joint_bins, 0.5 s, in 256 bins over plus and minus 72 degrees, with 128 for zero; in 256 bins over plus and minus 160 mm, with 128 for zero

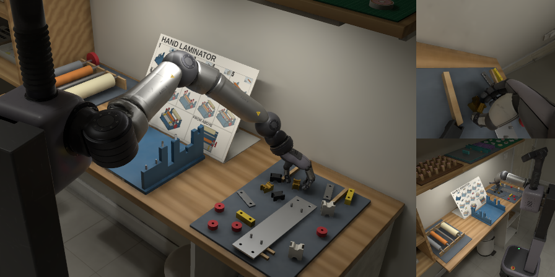R joints 104 -4 -45 80 27 -19 48, 515 -451 890, -1 0 -100, 20 -98 0, 32, tips 12 17 104, 18 62 105, 3 62 106, -10 62 102. Torso joints 816. Base. Camera -654 -753 1779, 75 38 -54, 46 -89 2

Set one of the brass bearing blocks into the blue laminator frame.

128 128 128 128 128 128 128 88 128 131 128 128 125 128 128 124 127 128 124 128 128 128 128 128
